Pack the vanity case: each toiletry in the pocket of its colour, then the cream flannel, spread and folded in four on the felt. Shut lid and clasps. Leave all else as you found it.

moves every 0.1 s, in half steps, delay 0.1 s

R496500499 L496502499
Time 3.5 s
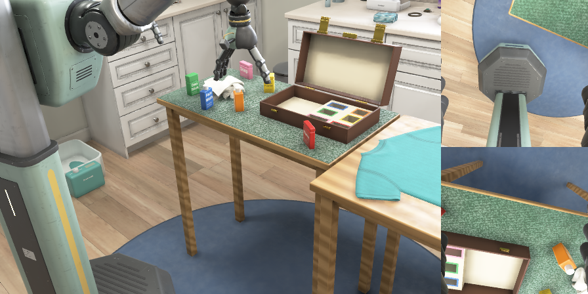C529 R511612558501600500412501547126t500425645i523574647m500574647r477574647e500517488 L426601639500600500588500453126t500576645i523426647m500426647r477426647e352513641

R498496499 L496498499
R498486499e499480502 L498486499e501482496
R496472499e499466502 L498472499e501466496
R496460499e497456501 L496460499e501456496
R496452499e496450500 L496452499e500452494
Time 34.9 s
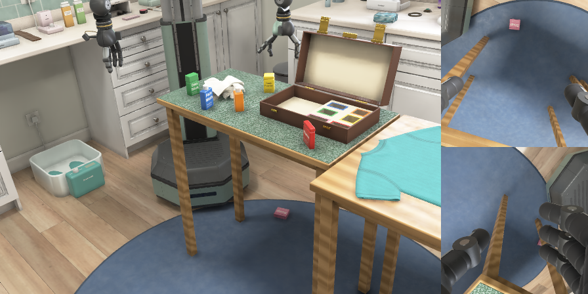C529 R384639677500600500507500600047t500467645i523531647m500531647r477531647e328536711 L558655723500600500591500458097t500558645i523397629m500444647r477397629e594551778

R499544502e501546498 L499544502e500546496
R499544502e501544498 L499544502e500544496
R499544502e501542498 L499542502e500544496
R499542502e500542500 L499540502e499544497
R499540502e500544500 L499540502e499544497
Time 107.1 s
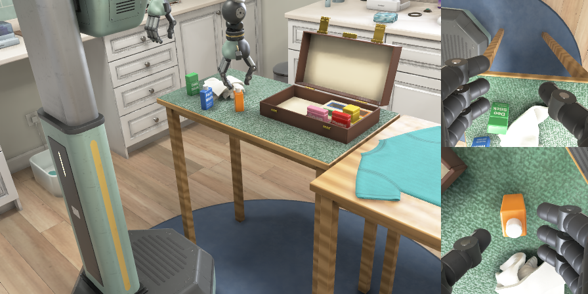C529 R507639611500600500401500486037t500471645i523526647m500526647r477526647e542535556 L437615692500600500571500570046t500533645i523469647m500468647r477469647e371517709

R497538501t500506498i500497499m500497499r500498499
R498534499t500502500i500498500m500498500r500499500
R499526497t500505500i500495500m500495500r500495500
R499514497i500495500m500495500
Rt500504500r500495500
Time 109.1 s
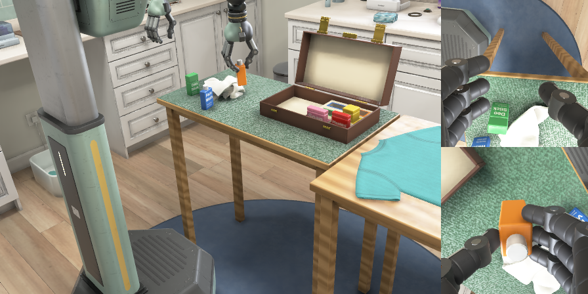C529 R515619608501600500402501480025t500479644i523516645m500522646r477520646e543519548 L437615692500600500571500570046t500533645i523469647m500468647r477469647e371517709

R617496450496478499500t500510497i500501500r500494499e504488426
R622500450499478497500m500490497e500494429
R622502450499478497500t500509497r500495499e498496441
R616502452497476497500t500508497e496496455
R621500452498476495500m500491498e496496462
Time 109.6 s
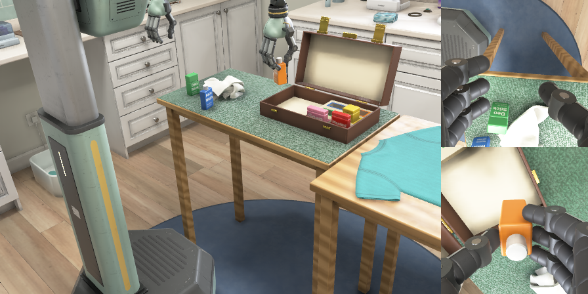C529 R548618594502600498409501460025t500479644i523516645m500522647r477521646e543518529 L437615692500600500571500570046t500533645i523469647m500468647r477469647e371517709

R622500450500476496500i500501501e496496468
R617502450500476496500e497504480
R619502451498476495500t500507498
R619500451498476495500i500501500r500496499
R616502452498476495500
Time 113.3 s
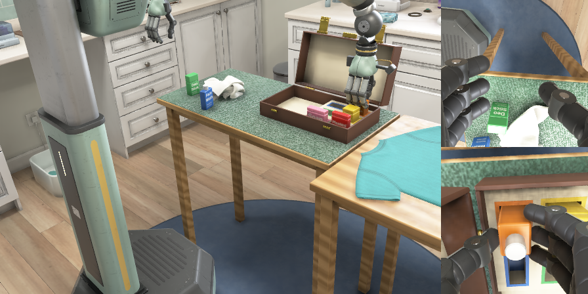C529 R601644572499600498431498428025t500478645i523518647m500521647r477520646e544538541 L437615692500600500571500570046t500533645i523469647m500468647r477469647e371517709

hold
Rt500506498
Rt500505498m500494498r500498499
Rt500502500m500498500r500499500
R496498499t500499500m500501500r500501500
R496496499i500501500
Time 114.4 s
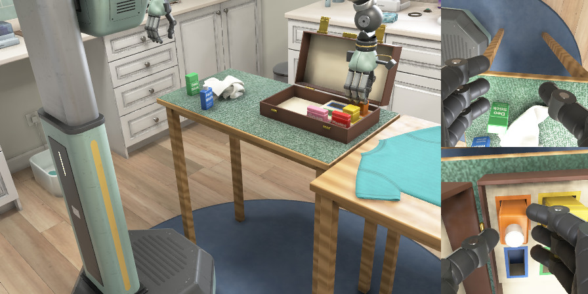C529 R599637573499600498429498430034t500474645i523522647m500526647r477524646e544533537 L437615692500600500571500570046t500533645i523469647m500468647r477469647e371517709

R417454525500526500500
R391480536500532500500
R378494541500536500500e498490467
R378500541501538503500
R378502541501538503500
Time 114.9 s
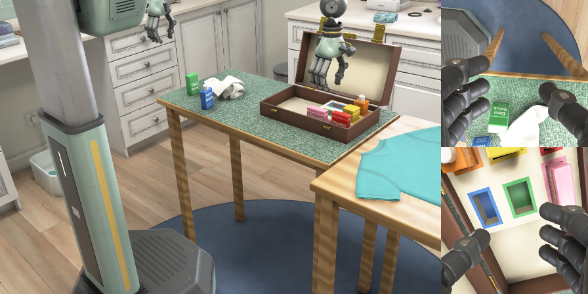C529 R571631583499600499411499454047t500467645i523532647m500532647r477531646e543529524 L437615692500600500571500570046t500533645i523469647m500468647r477469647e371517709

R378502540499538502500
R378500541500538500500
R378502541500538500500e503504529
R376502541502540501500e505502541
R378502540502540501500
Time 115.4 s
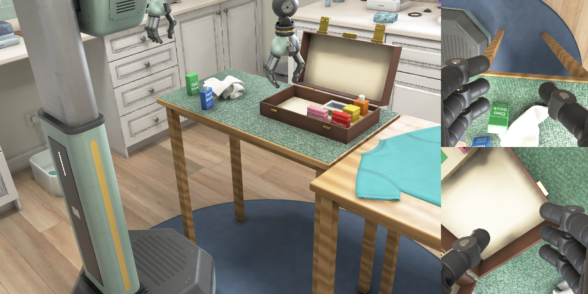C529 R538631595500600499401500489047t500467645i523532647m500532647r477531646e544531529 L437615692500600500571500570046t500533645i523469647m500468647r477469647e371517709

R376502541500540500500
R378502541499538502500e500492586
R383500539499538502500e494486597
R381500538500538500500e486488604
R378502540500538500500e479486612
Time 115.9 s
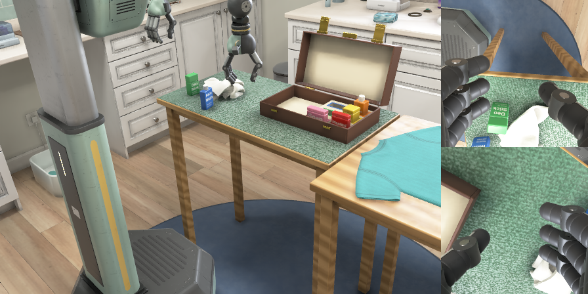C529 R505631608500600500403500525047t500467645i523532647m500532647r477531646e543531553 L437615692500600500571500570046t500533645i523469647m500468647r477469647e371517709

R383502539500538500500e466492616 Le500498500
R395500536500536500500e460484609
R412502527500530500500e462486590
R439502518500520500500e472496560
R461502510500512500500e481500536
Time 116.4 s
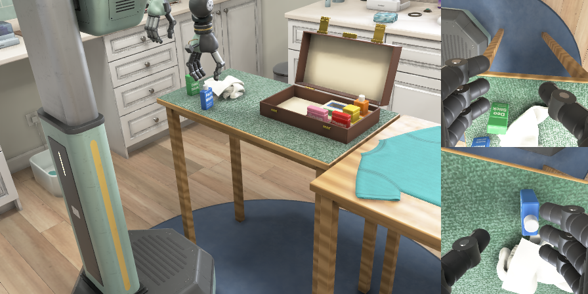C529 R479631617501600500414501551047t500467645i523532647m500532647r477531646e533530580 L436615692500600500571500570046t500533645i523469647m500468647r477469647e371518709

R481500503502506501500
hold
hold
R501502498
hold
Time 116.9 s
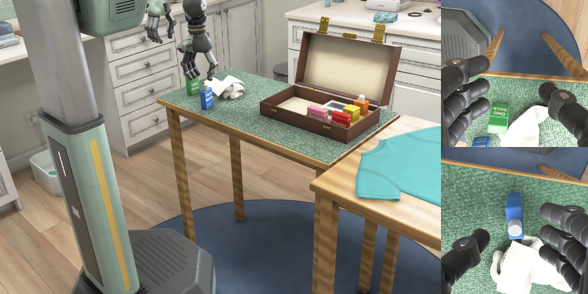C529 R477631618500600500416500554047t500467645i523532647m500532647r477531646e532530582 L437615692500600500571500570046t500533645i523469647m500468647r477469647e371518709

hold
hold
R501504496
hold
R501502496
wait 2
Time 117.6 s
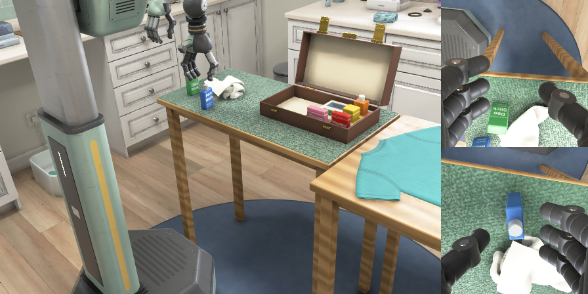C529 R477631618500600500416500554047t500467645i523532647m500532647r477531646e532530582 L437615692500600500571500570046t500533645i523469647m500468647r477469647e371518709

R503512503t500504500i500496500m500495499r500497500
R506526511t500505500i500495500m500494499r500495500
R507536514t500505500i500495500
R507542509t500505500i500495500m500495500r500495500
R505542504t500505500i500495500m500496500r500495500
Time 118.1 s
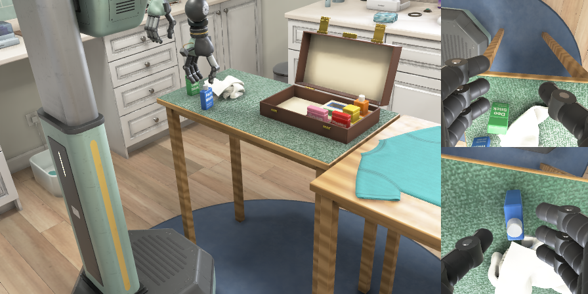C529 R478637621500600500416500554038t500471645i523527647m500527646r477527646e531535583 L437615692500600500571500570046t500533645i523469647m500468647r477469647e371518709

R500540500t500505500i500495500m500496500r500495500
R500534500t500505500i500495500m500496500r500495500
R500526496t500505500i500495500m500496500r500495500
R499514497t500505500i500495500m500496500r500495500
R499506497t500505500i500495500m500496500r500495500
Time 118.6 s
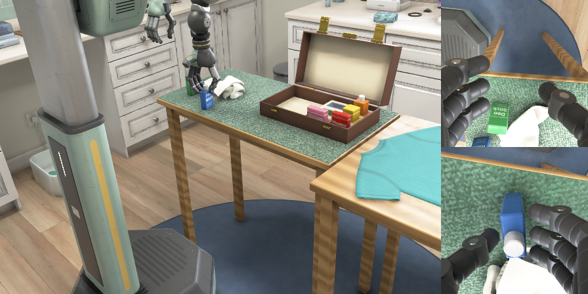C529 R479646621500600500416500553025t500478645i523520647m500521646r477520646e530541583 L437615692500600500571500570046t500533645i523469647m500468647r477469647e371518709

Rt500505500i500495500m500496500r500495500
Rt500501500i500495500m500496500r500495500
Ri500500499m500496500r500501500
Ri500501499m500495500
Rt500506498i500497499m500499500r500497499
Rt500511497i500494499m500498499r500494499
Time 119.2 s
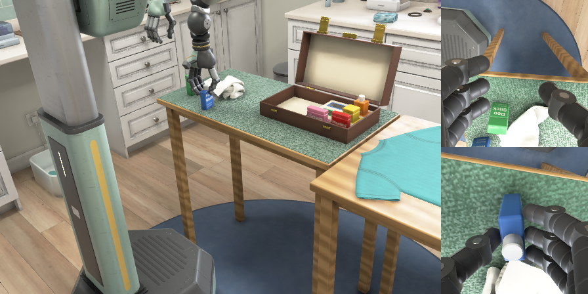C529 R479646621500600500416500554019t500479645i523517646m500516647r477517647e530541583 L437615692500600500571500570046t500533645i523469647m500468647r477469647e371518709

R501500498t500514495i500493498m500496498r500492498
R501484498m500495498r500494498
R501464498i500493498r500493498e504464500
R499438497t500511496e508446497
R501416496e510434491
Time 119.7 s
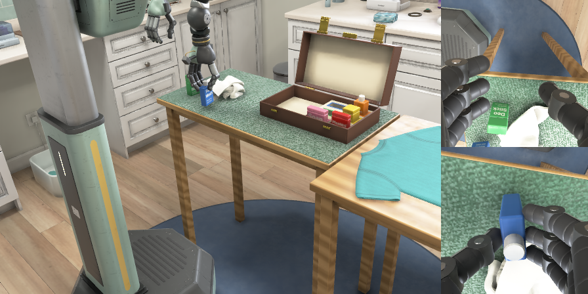C529 R479638621500600500416500554017t500481645i523516647m500516647r477516647e531535583 L437615692500600500571500570046t500533645i523469647m500468647r477469647e371518709

R513406494498498499500e508412486
R529408488498490499500e512396470
R564438476498476499500e522420440
R600470465496464499500e535454413
R620490460496458499500e534474404
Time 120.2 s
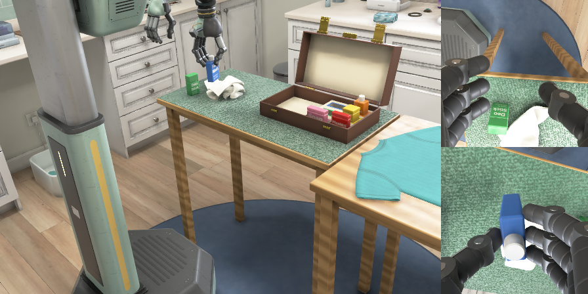C529 R492618617501600499408501539017t500481645i523516647m500516647r477516647e537515570 L436615692500600500571500570046t500533645i523469647m500468647r477469647e371518709

R624498459497456497500e530480404
R620502460497456497500e519484415
R617502461498456495500
R616500463498456495500
R619500462498454495500
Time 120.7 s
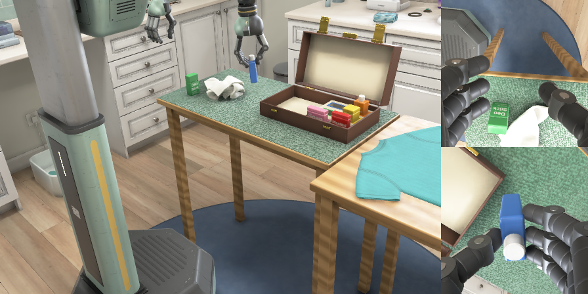C529 R526618605505600497400505498017t500481645i523516647m500516647r477516647e542513546 L437615692500600500571500570046t500533645i523469647m500468647r477469647e371518709

R622502460500454496500
R622502459500456494500
R620500460500456494500
R617500461500454494500
R616502463500454494500e500514463
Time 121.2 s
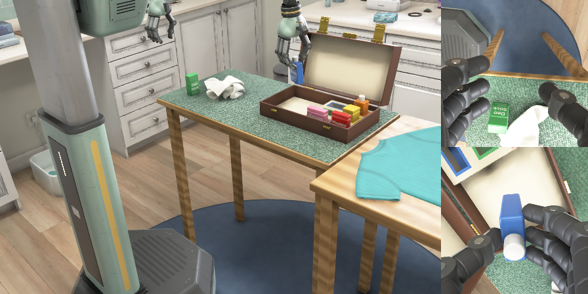C529 R560618594509600500410509457017t500481645i523516647m500516647r477516647e542514529 L437615692500600500571500570046t500533645i523469647m500468647r477469647e371518709

R614504464500456494500e501524470
R600522465500462496500e502528484
R580542474500470496500e503534497
R546556486501480496500
R515562495
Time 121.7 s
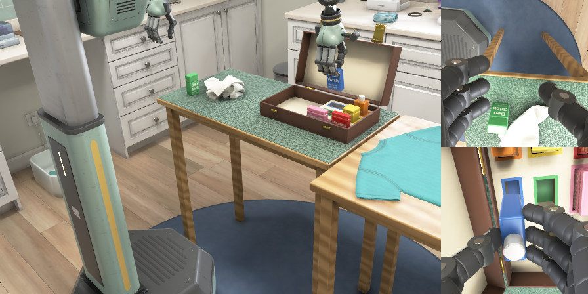C529 R584626585512599504428511432017t500481645i523516647m500516647r477516647e543523525 L437615692500600500571500570046t500533645i523469647m500468647r477469647e371518709

R500552500
R496538500
R496520500
hold
hold
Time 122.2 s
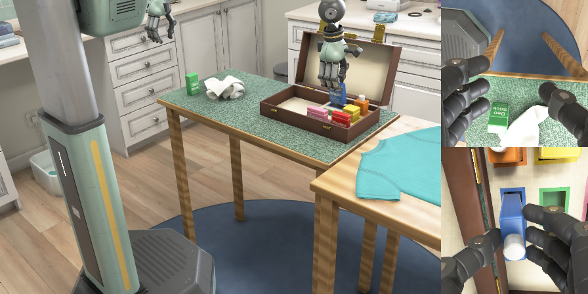C529 R585634585513599504428512431017t500481645i523516647m500516647r477516647e543527527 L437615692500600500571500570046t500533645i523469647m500468647r477469647e371518709

hold
hold
R497500501
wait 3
R498506499
R498512499499500502500
R497514501
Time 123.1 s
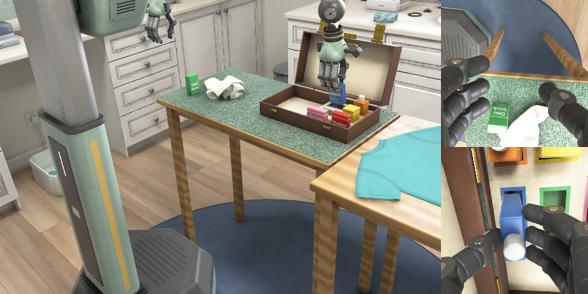C529 R585635585512599504428512431017t500481645i523516647m500516647r477516647e543527528 L437615692500600500571500570046t500533645i523469647m500468647r477469647e371518709

R497510501
R494506500
R491504496
R494504498
R498506499497498503500
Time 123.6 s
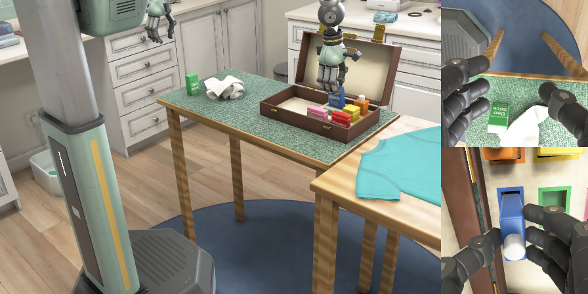C529 R584637585512599504428511431017t500481645i523516647m500516647r477516647e544528528 L437615692500600500571500570046t500533645i523469647m500468647r477469647e371518709

R504512501494498509500
R509518504493500512500
R509522504495500513500t500510497i500492497r500493497
R507522503496500511500
R506518502494500509500
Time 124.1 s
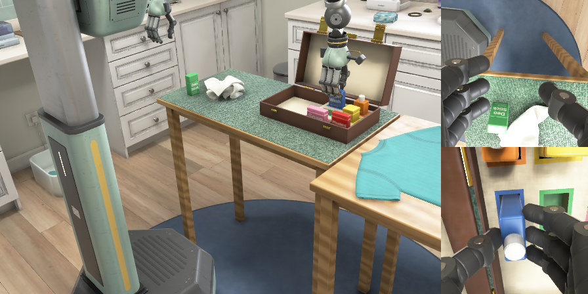C529 R586642586502600499428501430017t500481645i523516647m500516647r477516647e544532538 L437615692500600500571500570046t500533645i523469647m500468647r477469647e371518709

R501512503
R499506502499500502500
hold
hold
Rt500508497i500494498m500496498r500495498
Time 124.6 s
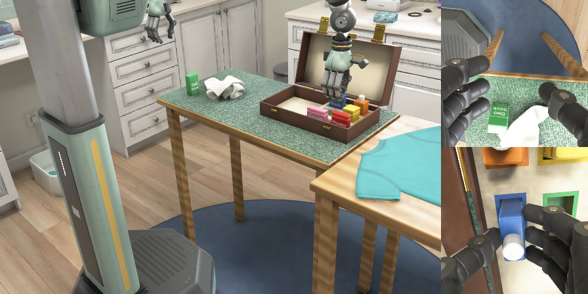C529 R586644587499600497428497430018t500481645i523516646m500516646r477516647e544533542 L437615692500600500571500570046t500533645i523469647m500468647r477469647e371518709

R498498499t500503499i500498499m500499499r500498499
R498496499t500499500i500501500m500501500r500501500
R498492499
R496482500t500499500i500501500m500501500r500501500
R490470503500496500500t500499500i500501500m500501500r500501500
R468456515500488500500t500497500i500503500m500503500r500503500
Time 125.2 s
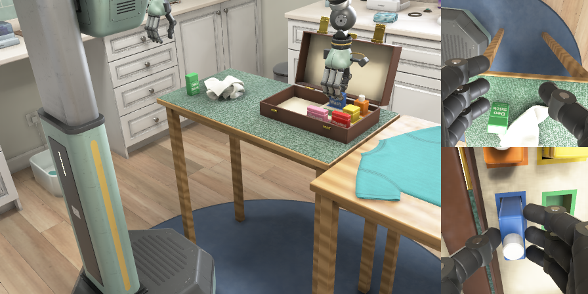C529 R586641587499600497429497430021t500479646i523517647m500517646r477517647e544531540 L437615692500600500571500570046t500533645i523469647m500468647r477469647e371518709

R442450531500480500500t500494499i500507500m500507500r500507500
R412464547500470500500t500492499i500510500m500510500r500510500
R393486558500464500500t500490499i500511500m500511500r500511500e499474519
R387498562500460500500t500490500i500511500m500511500r500511500
R387502562500460500500
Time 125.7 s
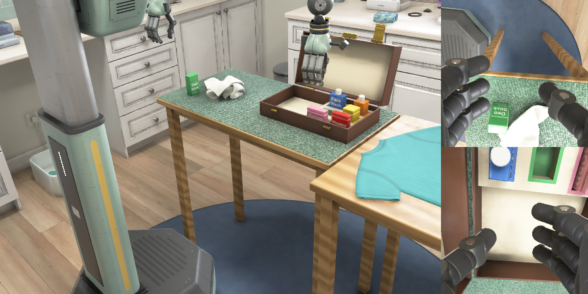C529 R565632599500600498449498414040t500470645i523528647m500528647r477528647e544524542 L437615692500600500571500570046t500533645i523469647m500468647r477469647e371517709

R387504562502460501500
R387502562502460501500
R386502560501460503500e488490568
R387502560501460503500
R384502563500458500500
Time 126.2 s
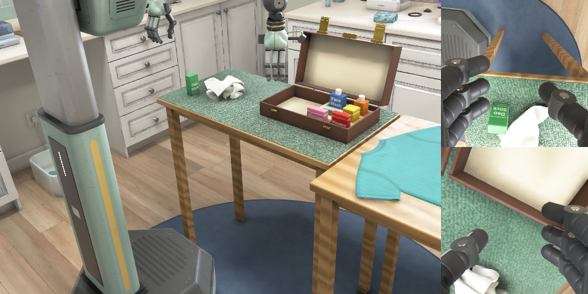C529 R535632617500600498486498401051t500465645i523534647m500534646r477534647e541523559 L437615692500600500571500570046t500533645i523469647m500468647r477469647e371517709

R386502564500460500500
R386502564502460501500
R387500562502460501500
R388502559502460501500e449492589
R387502562501458503500
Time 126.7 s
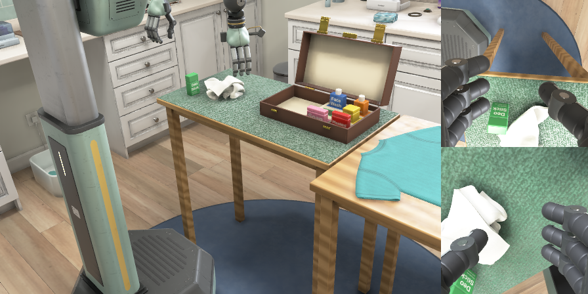C529 R503632636501600499525499403051t500465645i523534647m500534646r477534647e530524584 L437615692500600500571500570046t500533645i523469647m500468647r477469647e371517709

R388500563501460503500
R389500561502462501500
R404502552502466501500
R417502544502470501500
R442502531502478501500
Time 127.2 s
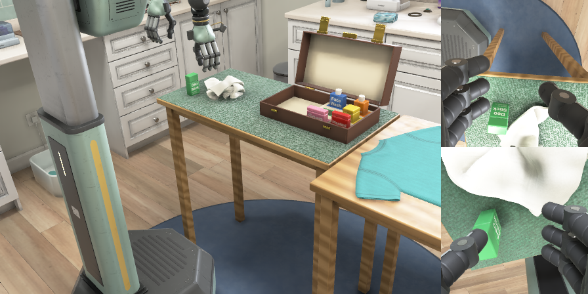C529 R474632654500600500557500418051t500465645i523534647m500534646r477534647e512525605 L437615692500600500571500570046t500533645i523469647m500468647r477469647e371517709

R465500518500486500500
R484500507500494500500
hold
R501502498502500501500
hold
